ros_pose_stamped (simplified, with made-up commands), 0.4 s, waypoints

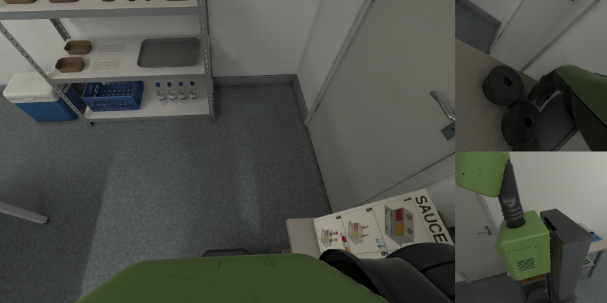R 165 -695 32, 1 -13 -99, 95 -31 5, 72, tips 15 4 124, 23 90 125, 6 90 125, -10 41 66. Base. Camera 117 -3 757, 50 -2 -87, -4 -100 0
pose: {position: {x: 0.1650, y: -0.6953, z: 0.0320}, orientation: {x: 0.808, y: 0.585, z: -0.035, w: 0.053}}
gripper: {position: 0.0715}
thumb: {thumb_x: 0.0154, thumb_y: 0.0035, thumb_z: 0.1244}
index: {index_x: 0.0234, index_y: 0.0900, index_z: 0.1251}
middle: {middle_x: 0.0060, middle_y: 0.0901, middle_z: 0.1248}
ring: {ring_x: -0.0101, ring_y: 0.0406, ring_z: 0.0657}
base: {forward: 0.0000, left: 0.0000, turn_left: 0.000}

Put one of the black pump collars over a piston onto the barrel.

pose: {position: {x: 0.1654, y: -0.6949, z: 0.0243}, orientation: {x: 0.825, y: 0.561, z: -0.038, w: 0.056}}
gripper: {position: 0.0712}
thumb: {thumb_x: 0.0154, thumb_y: 0.0036, thumb_z: 0.1244}
index: {index_x: 0.0234, index_y: 0.0902, index_z: 0.1251}
middle: {middle_x: 0.0060, middle_y: 0.0902, middle_z: 0.1248}
ring: {ring_x: -0.0100, ring_y: 0.0406, ring_z: 0.0658}
